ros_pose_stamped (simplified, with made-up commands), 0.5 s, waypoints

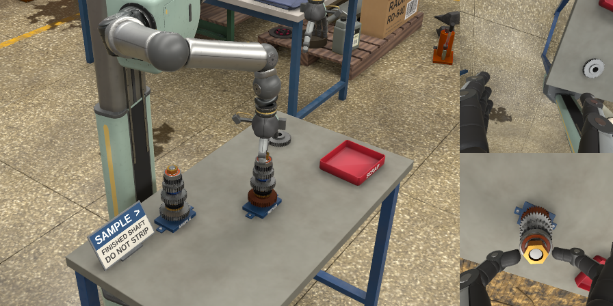R 527 -223 1005, 0 0 -100, -27 96 0, 40, tips 0 -30 129, 23 102 129, 0 28 131, -23 102 130. L 452 402 1106, 0 0 -100, 0 -100 0, 126, tips 0 76 145, 23 -74 147, 0 -74 147, -23 -74 147. Base. Camera 1087 -1655 2048, -35 75 -56, 91 43 0
right_pose: {position: {x: 0.5269, y: -0.2232, z: 1.0051}, orientation: {x: 0.138, y: -0.990, z: -0.002, w: 0.001}}
right_gripper: {position: 0.0404}
right_thumb: {thumb_x: 0.0000, thumb_y: -0.0299, thumb_z: 0.1288}
right_index: {index_x: 0.0230, index_y: 0.1025, index_z: 0.1290}
right_middle: {middle_x: 0.0000, middle_y: 0.0282, middle_z: 0.1307}
right_ring: {ring_x: -0.0230, ring_y: 0.1020, ring_z: 0.1296}
left_pose: {position: {x: 0.4524, y: 0.4023, z: 1.1057}, orientation: {x: -1.000, y: 0.000, z: 0.001, w: 0.000}}
left_gripper: {position: 0.1261}
left_thumb: {thumb_x: 0.0000, thumb_y: 0.0757, thumb_z: 0.1449}
left_index: {index_x: 0.0230, index_y: -0.0740, index_z: 0.1466}
left_middle: {middle_x: 0.0000, middle_y: -0.0740, middle_z: 0.1466}
left_ring: {ring_x: -0.0230, ring_y: -0.0740, ring_z: 0.1466}
base: {forward: 0.0000, left: 0.0000, turn_left: 0.000}

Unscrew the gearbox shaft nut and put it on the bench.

right_pose: {position: {x: 0.5280, y: -0.2232, z: 1.0043}, orientation: {x: -0.389, y: -0.921, z: -0.003, w: 0.002}}
right_gripper: {position: 0.0407}
right_thumb: {thumb_x: 0.0000, thumb_y: -0.0297, thumb_z: 0.1289}
right_index: {index_x: 0.0230, index_y: 0.1021, index_z: 0.1296}
right_middle: {middle_x: 0.0000, middle_y: 0.0286, middle_z: 0.1306}
right_ring: {ring_x: -0.0230, ring_y: 0.1020, ring_z: 0.1295}
left_pose: {position: {x: 0.4526, y: 0.4021, z: 1.1056}, orientation: {x: -1.000, y: 0.000, z: 0.002, w: 0.001}}
base: {forward: 0.0002, left: 0.0001, turn_left: 0.000}
